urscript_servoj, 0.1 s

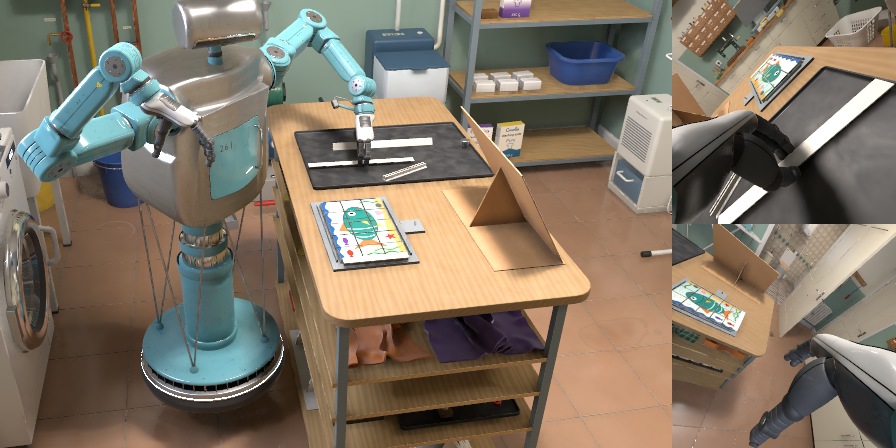R joints -2 92 65 113 110 -100 9, 360 -400 363, 0 0 -100, 92 38 0, 96, tips 15 -12 123, 21 106 124, 4 106 125. L joints 78 111 -95 129 108 -34 -47, 315 389 26, 0 0 -100, -69 73 0, 20, tips 16 -30 124, 24 -65 126, 7 -65 125. Torso joints 240. Base. Camera 1395 -1398 1050, -47 72 -52, 83 56 2
servoj([-0.0376, 1.5994, 1.1348, 1.9662, 1.9219, -1.7390, 0.1629]) # right
rq_move(0) # right
set_thumb([0.015, -0.012, 0.123]) # right
set_index([0.021, 0.106, 0.124]) # right
set_middle([0.004, 0.106, 0.125]) # right
servoj([1.3544, 1.9351, -1.6569, 2.2441, 1.8906, -0.5897, -0.8158]) # left
rq_move(203) # left
set_thumb([0.016, -0.030, 0.124]) # left
set_index([0.024, -0.065, 0.126]) # left
set_middle([0.007, -0.065, 0.125]) # left
set_torso([0.240])
set_base([0.000, 0.000, 0.0000])

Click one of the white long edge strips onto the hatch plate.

servoj([1.3576, 1.9457, -1.6280, 2.2571, 1.8910, -0.6123, -0.7911]) # left
rq_move(240) # left
set_thumb([0.016, -0.038, 0.122]) # left
set_index([0.023, -0.059, 0.124]) # left
set_middle([0.007, -0.061, 0.124]) # left
